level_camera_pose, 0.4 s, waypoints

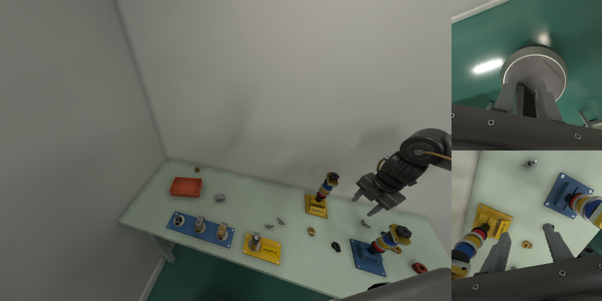R 504 566 324, 0 100 0, 36 0 -93, 51. L -283 730 0, 0 100 0, 74 0 67, 30. Base. Camera 748, 0 67 74, 100 0 0
R626641331500600500536500407051 L429682250500600500574500567030 B500500500

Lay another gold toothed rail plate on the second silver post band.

R655645325500600500448500414051
